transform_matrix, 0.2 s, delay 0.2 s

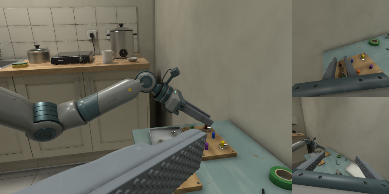R 628 -112 1098, 72 66 -22, 66 -75 -6, 128. L 855 431 859, 82 -18 -54, -21 -98 0, 31. Camera 543 -151 1172, 15 93 -34, 99 -17 -2
right matrix: 0.201 0.663 0.721 0.628 0.103 -0.746 0.657 -0.112 0.974 -0.058 -0.218 1.098; gripper: 0.128
left matrix: 0.532 -0.210 0.821 0.855 -0.116 -0.978 -0.175 0.431 0.839 -0.002 -0.544 0.859; gripper: 0.031

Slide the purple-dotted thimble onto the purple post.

right matrix: 0.200 0.663 0.722 0.628 0.102 -0.746 0.658 -0.113 0.975 -0.058 -0.217 1.098
left matrix: 0.531 -0.208 0.822 0.855 -0.116 -0.978 -0.172 0.435 0.840 -0.004 -0.543 0.833
